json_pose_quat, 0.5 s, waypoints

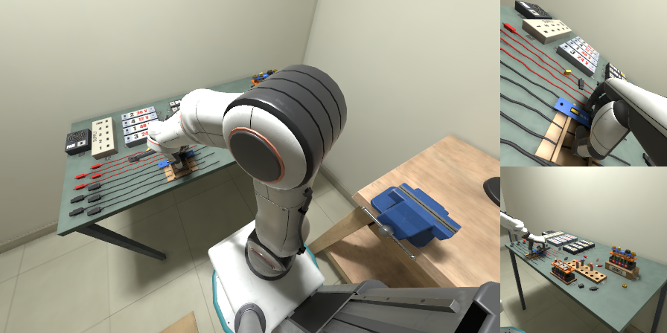R 574 135 2, 3 -2 -100, 99 -10 3, 25, tips 23 34 154, 23 99 157, 9 62 105, -14 57 94, -30 55 85. Base. Camera 3 117 588, 50 -32 -80, -54 -84 0
{"arm": {"position": [0.574, 0.135, 0.002], "rotation": [0.017, 0.742, 0.670, 0.006], "gripper": 0.025, "thumb": [0.023, 0.034, 0.154], "index": [0.023, 0.099, 0.157], "middle": [0.009, 0.062, 0.105], "ring": [-0.014, 0.057, 0.094], "little": [-0.030, 0.055, 0.085]}, "base": [0.000, 0.000, 0.000]}

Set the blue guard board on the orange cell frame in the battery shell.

{"arm": {"gripper": 0.015, "thumb": [0.024, 0.040, 0.154], "index": [0.024, 0.090, 0.157], "middle": [0.008, 0.062, 0.105], "little": [-0.030, 0.055, 0.084]}}
